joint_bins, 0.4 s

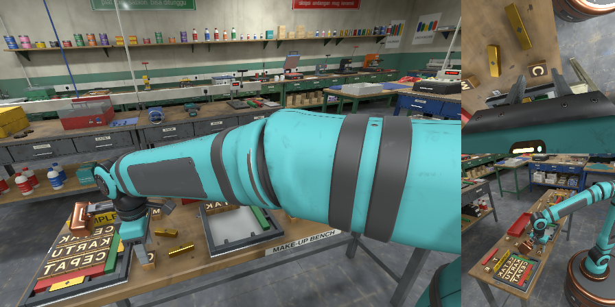R joints -30 -5 114 0 71 -48, 517 263 55, 0 0 -100, -98 22 0, 52. Camera 71 209 498, 82 -37 -43, -43 -90 -5

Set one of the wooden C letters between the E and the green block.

128 130 134 128 120 130 120
